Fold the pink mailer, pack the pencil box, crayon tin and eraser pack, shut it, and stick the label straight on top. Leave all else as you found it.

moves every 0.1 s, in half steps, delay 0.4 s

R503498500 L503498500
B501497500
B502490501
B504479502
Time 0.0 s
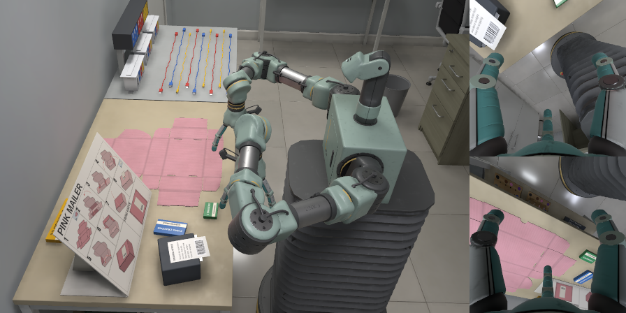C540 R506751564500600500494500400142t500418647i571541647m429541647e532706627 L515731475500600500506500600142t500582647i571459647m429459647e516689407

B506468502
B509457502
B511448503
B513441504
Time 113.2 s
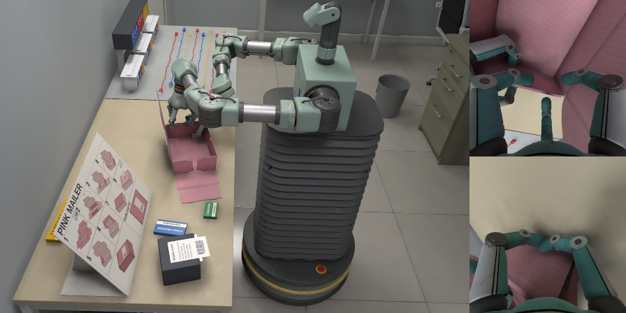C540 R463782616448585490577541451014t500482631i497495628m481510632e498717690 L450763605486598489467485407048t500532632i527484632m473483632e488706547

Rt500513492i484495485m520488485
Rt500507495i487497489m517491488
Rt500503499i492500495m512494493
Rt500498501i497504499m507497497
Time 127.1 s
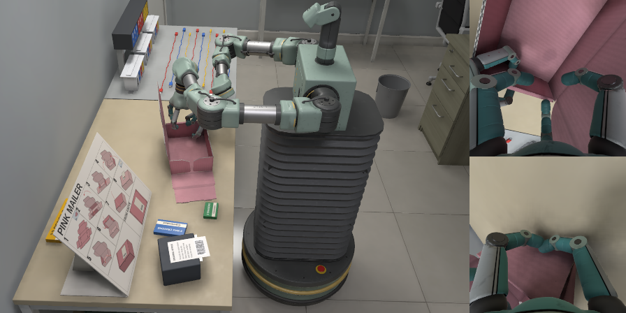C540 R463782616448585490577541451012t500485629i496495627m482511631e498717690 L453758598487598489472485405056t500531632i527484632m463475640e488703540

R514502528500518500500t500506497i494500496m510493494e498478496 L505490452505592496500
R514502528500518500500t500513493i488496489m518489488e498480499 L501490454505594496500
R514502528500518500500t500514491i485494486m521487485e498480499 L501490454505594496500
R514500525500518500500t500509494i488497489m518490487e498482496 L500492456506592499500
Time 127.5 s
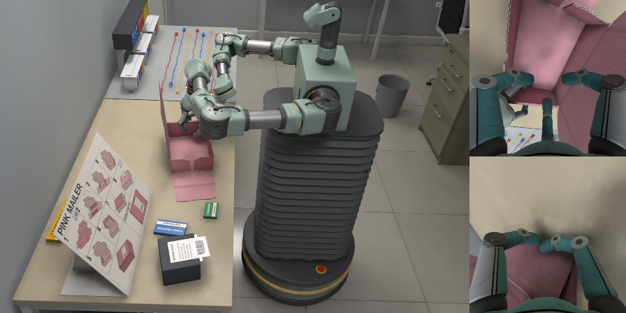C540 R464782618447585493573542446015t500480631i497497628m481512632e498714690 L463752586484599495446487417048t500532632i527484632m472483633e491699522

R514500525503518500500t500504497i492500494m514492492e497482498 L502492457506588499500
R512500521503516500500t500500499i497503499m509496496e496484495 L500492466506570499500
Rt500496502i502506503m503499499 L502494477503546500500
Rt500496502i502507503m502499500 L503494490501524498500
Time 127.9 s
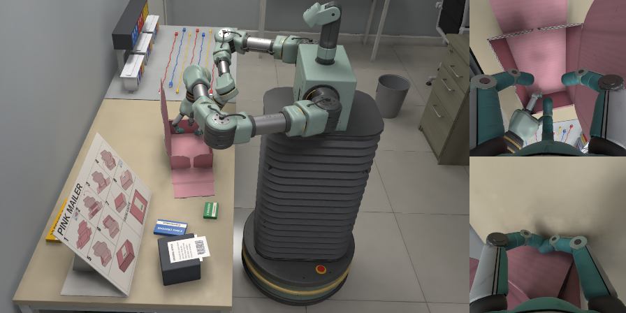C540 R467782622447585498568541439013t500485629i496495627m481511631e497710690 L464751578486599506411490456048t500532632i527484632m473484633e495699509

R504502505500502500500
R502502504t500502499i497503499m506496497 L502498501
R502502504t500510494i490498492m514491491
Rt500515490i485495485m520487484
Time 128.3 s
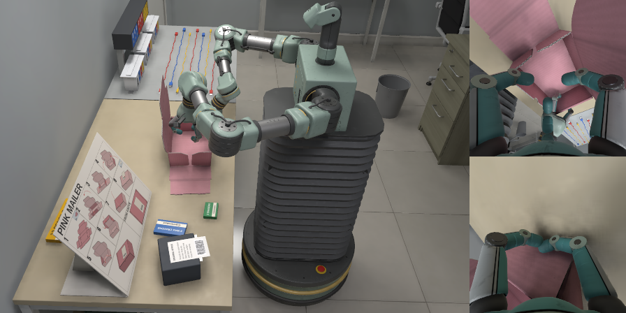C540 R468782626447585503562541434014t500483630i496495628m481511631e497707689 L464750572491599514400491497048t500532632i527484632m473484633e499698501

Rt500512492m520488485
Rt500507496i490498491m516491490
Rt500502499i494501496m511494494
Rt500498501i499504501m505497498
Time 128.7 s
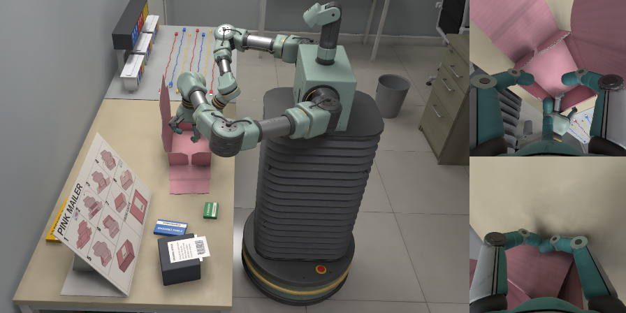C540 R469782626447585503562541433014t500483630i496495627m481511631e497707689 L464750572492599514400492501048t500532632i527484632m473484633e500698501

Rt500495502i502507503m502499500 L500498503
hold
hold
Rt500506496i494501496m510493494
Rt500513492i487496489m517489488
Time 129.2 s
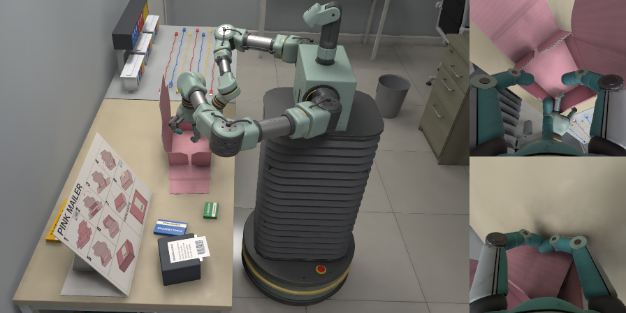C540 R469782626447585503562541433014t500483631i496495627m481511631e497707690 L464750572492599514400492501048t500532632i527484632m473484633e499698501

Rt500514491i485495485m520487485
Rt500509495i487497489m517490488
Rt500504498i492500494m512493492
Rt500500501i497503499m507496496
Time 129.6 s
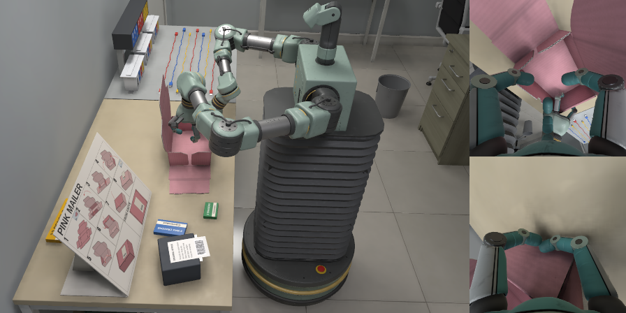C540 R469782626447585503562541433013t500483630i497495627m482511631e497707690 L464750572492599514400492501048t500532632i527484632m473484633e499698501

Rt500495502i502506503m502499499
Ri502507504m501499500
Ri502506503
Rt500504498i497503499m507495497
Rt500511494i490498491m515491490
Rt500515491i485495485m520488485
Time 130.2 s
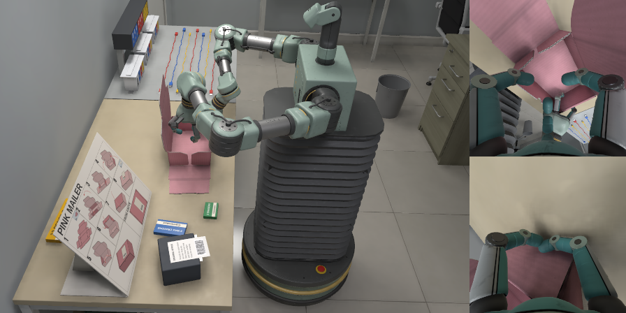C540 R469782626447585503562541433014t500483631i496495627m482511631e497707690 L464750572492599514400492501048t500532632i527484632m473484633e499698501

Rt500510494i487497489m517490488
Rt500505497i492500494m512492492
Rt500500499i497503499m507496496
Rt500496502i501506503m502499500
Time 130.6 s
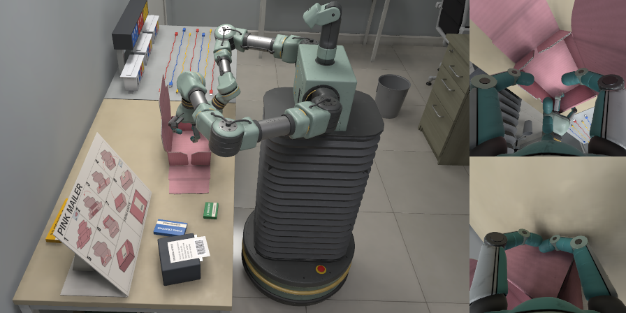C540 R468782626447585503562541433013t500484630i497495627m482511631e497707690 L464750572492599514400492501048t500532632i527484632m473484633e499698501

Rt500496502i502507504m501499500
hold
Rt500503498i497503499m507496496
Rt500511494i490498492m515491491
Rt500515491i485495485m520488485
